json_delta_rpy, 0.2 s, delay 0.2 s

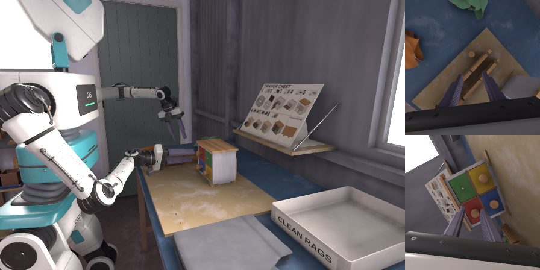R 514 145 120, 98 21 -6, -16 54 -82, 40. L 481 391 151, 31 10 -95, 87 -43 24, 52. Base. Camera 411 -871 448, 15 96 -22, 99 -16 0

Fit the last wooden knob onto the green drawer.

{"right": {"position": {"x": -5.1, "y": -49.2, "z": 5.9}, "rotation": {"roll": -12.9, "pitch": 3.8, "yaw": 0.5}}, "left": {"position": {"x": 20.1, "y": 17.8, "z": -20.1}, "rotation": {"roll": -3.0, "pitch": 5.0, "yaw": 10.7}}}
